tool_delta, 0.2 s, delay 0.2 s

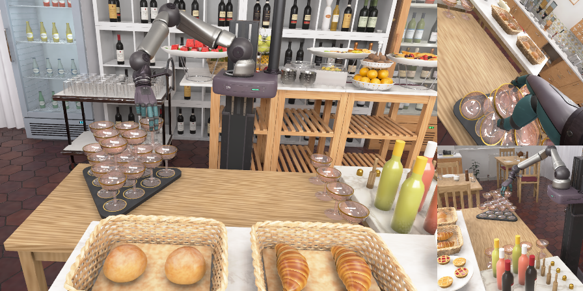R -235 400 1134, 0 100 0, 35 0 -94, 76, tips 15 2 125, 23 95 126, 6 92 125, -10 42 56, -22 42 51. Base. Camera 639, 1 39 92, 100 -4 0

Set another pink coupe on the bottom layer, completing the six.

R502501500500500500485t500518500i500492501m500488499r500500500l500500500
